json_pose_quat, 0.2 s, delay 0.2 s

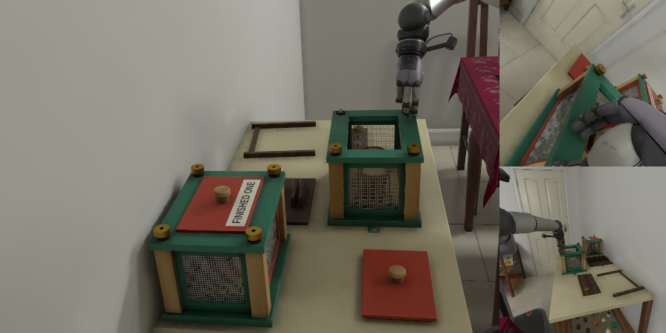R 410 -138 178, 0 -1 -100, 43 90 -1, 39, tips 16 10 105, 20 61 105, 5 62 105, -8 34 55. Base. Camera 826 1042 661, -3 -90 -44, -99 8 -9
{"arm": {"position": [0.410, -0.138, 0.178], "rotation": [0.001, -0.221, -0.975, 0.003], "gripper": 0.039, "thumb": [0.016, 0.010, 0.105], "index": [0.020, 0.061, 0.105], "middle": [0.005, 0.062, 0.105], "ring": [-0.008, 0.034, 0.055]}, "base": [0.000, 0.000, 0.000]}

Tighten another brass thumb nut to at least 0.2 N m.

{"arm": {"position": [0.432, -0.143, 0.177], "rotation": [-0.001, -0.220, -0.975, 0.001], "gripper": 0.025, "thumb": [0.011, 0.024, 0.103], "ring": [-0.008, 0.033, 0.054]}}
